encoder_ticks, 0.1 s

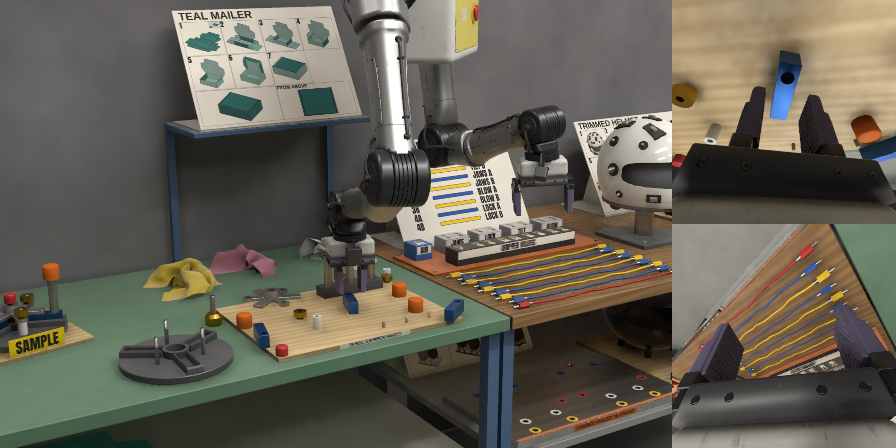R joints -3 -2 -139 106 3 -110 35, -253 0 222, -4 -4 -100, 96 26 -5, 94. L joints -17 29 -53 108 3 -75 -4, 126 138 63, 0 0 -100, -88 -48 0, 35. Torso joints 604. Base. Camera -420 1914 672, 30 -92 -25, -95 -30 -2
2009,2023,463,3257,2083,797,2451,94,1859,2379,1443,3274,2082,1194,2007,35,604,0,0,2048

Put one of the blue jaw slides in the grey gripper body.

2009,2024,463,3257,2083,797,2451,94,1862,2375,1443,3258,2082,1206,2005,35,604,0,0,2048
